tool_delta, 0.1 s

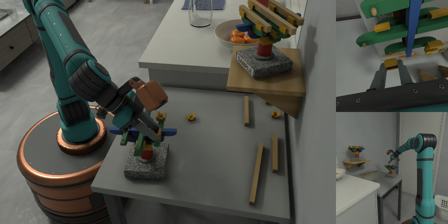R -79 609 654, 66 75 -8, 11 0 99, 27. Base. Camera 805, -4 64 77, 100 7 0

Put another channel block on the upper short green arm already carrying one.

R505500506500500500473
